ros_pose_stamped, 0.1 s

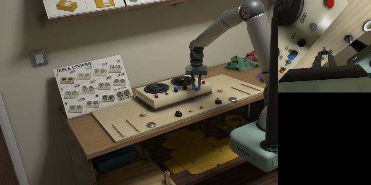R 434 147 108, -10 13 -99, -70 -71 -2, 20. Base. Camera -776 1033 690, 85 -38 -36, -45 -89 -11
pose: {position: {x: 0.4340, y: 0.1471, z: 0.1079}, orientation: {x: -0.922, y: 0.379, z: 0.074, w: 0.043}}
gripper: {position: 0.0204}
base: {forward: 0.0000, left: 0.0000, turn_left: 0.000}

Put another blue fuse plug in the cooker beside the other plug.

pose: {position: {x: 0.4483, y: 0.1511, z: 0.1167}, orientation: {x: -0.912, y: 0.376, z: 0.147, w: 0.071}}
gripper: {position: 0.0004}
base: {forward: 0.0000, left: -0.0001, turn_left: 0.000}
